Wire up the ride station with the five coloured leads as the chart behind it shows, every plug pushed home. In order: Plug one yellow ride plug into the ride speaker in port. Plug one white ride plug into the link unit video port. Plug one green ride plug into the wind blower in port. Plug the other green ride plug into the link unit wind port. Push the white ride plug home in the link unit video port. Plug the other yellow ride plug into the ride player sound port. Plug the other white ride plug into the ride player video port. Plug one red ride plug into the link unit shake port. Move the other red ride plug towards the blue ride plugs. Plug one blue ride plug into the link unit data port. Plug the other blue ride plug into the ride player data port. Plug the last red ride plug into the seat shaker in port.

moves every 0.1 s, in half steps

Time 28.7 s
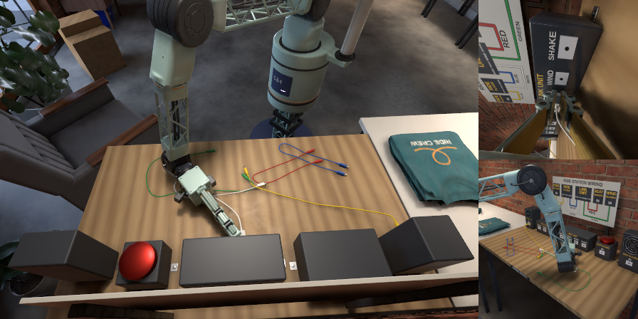C555 R491678307564507423500600509009e462560400

R509498461
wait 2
R506498472
R505498482
R503500492
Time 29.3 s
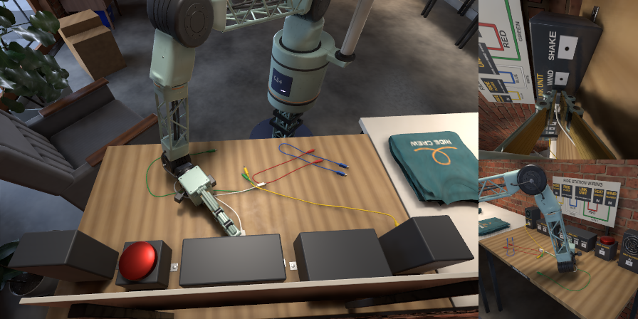C555 R491678307563507423500600509009e462560400

R503500500
R503500500
hold
hold
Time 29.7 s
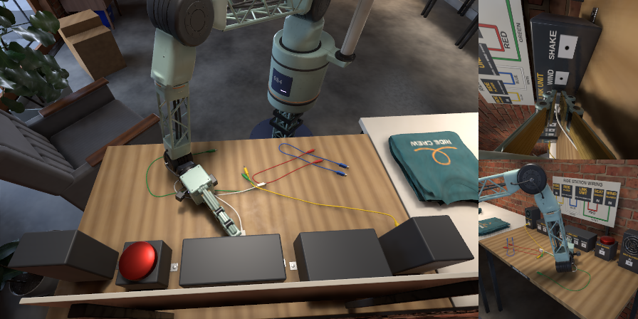C555 R491678307562507422500600509009e463559400

R503500500500498500510
R501500499500498500508
R500500500
hold
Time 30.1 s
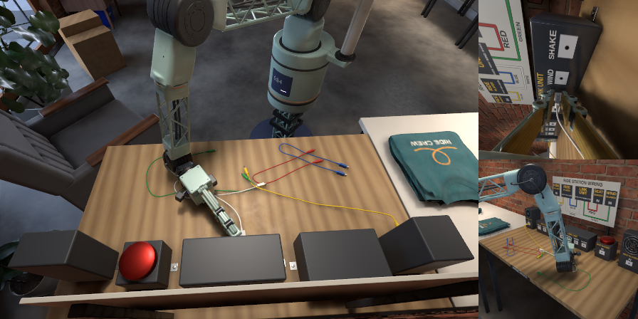C555 R491678307562507422499600509019e463560400

hold
hold
hold
hold
R506498503
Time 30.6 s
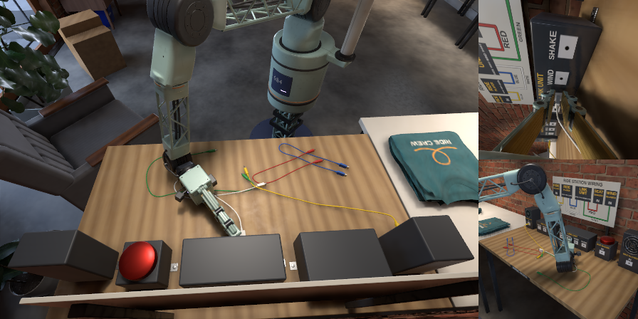C555 R491678307562507422499600509018e462560400

R511498506
R515500507
R514500506
hold
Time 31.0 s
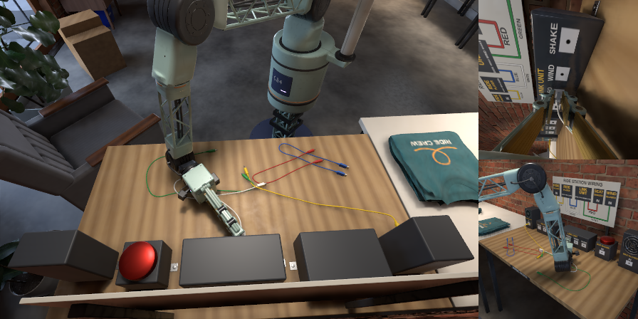C555 R493678308562507422499600509018e463558400

hold
hold
R500500500500500500482
hold
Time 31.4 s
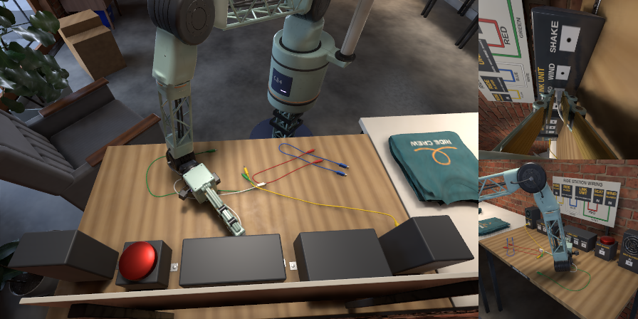C555 R494678308562507422499600509018e463558400

hold
hold
hold
hold
hold
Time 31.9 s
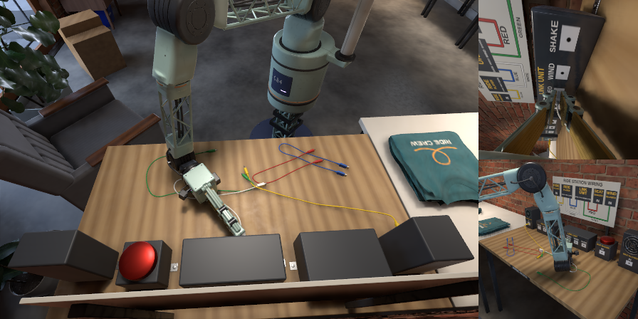C555 R494678308562508422499600509009e464558400

hold
R501498499500510500500
R504498496499518501500
R503498486
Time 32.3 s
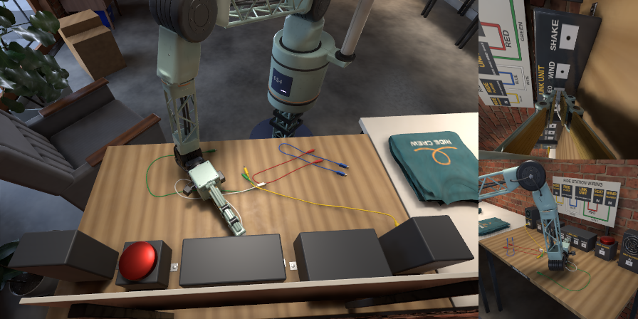C555 R495678309554507416500600508009e465557399

R502498476500500500500
R499498473
hold
hold
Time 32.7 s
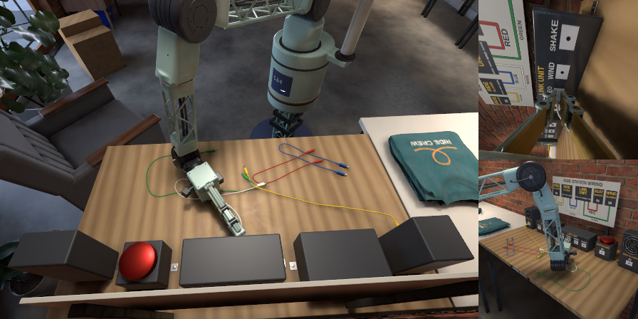C555 R494678308557508418499600509009e465557399

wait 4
R502498473
R501498469
hold
R501498469
